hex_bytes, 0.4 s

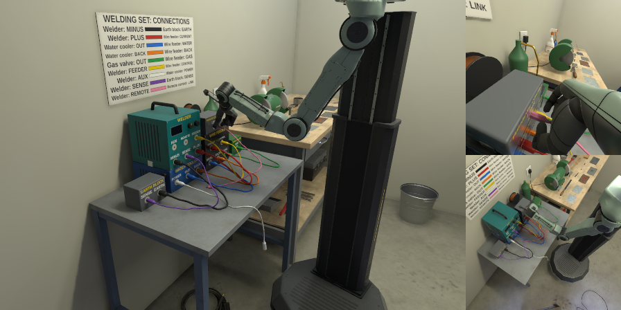R -68 455 1536, -37 91 18, 51 4 86, 14, tips 22 33 129, 23 80 131, 8 52 89, -13 49 79. Base. Camera 1480, 0 37 93, 100 0 0

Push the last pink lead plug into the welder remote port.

62973360081F7B87A0E25800800800800800800800800800800800800800800800
